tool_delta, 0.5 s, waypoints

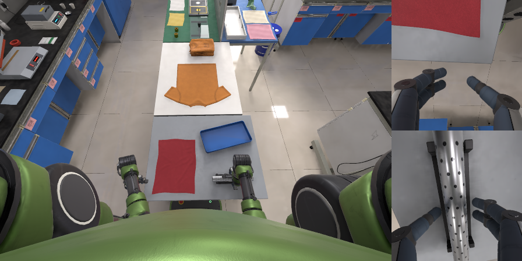R 229 981 167, 0 99 13, -2 -13 99, 52, tips 0 -35 146, 12 34 147, -12 34 147. L -340 974 117, 0 100 -7, -1 -7 -100, 34, tips 0 26 146, 12 -25 146, -12 -25 146. Base. Head 0 63. Camera 1816, 0 89 45, 100 0 0

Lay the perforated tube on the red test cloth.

R500500500500500500482t500510500i500491500m500491500 L500500500500500500501t500500500i500500501m500500501 B500500500 E499500
